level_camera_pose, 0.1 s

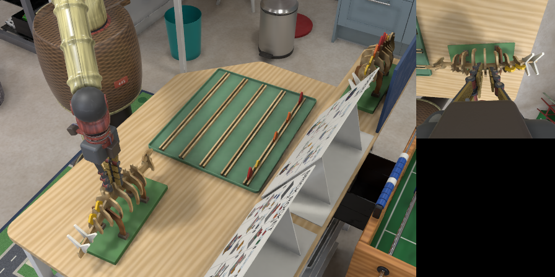R -295 983 827, 0 100 0, -43 0 -90, 16. Base. Camera 1171, -2 71 71, 100 3 0
R426746457500600500457500410016 B500500500

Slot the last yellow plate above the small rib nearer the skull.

R426745457
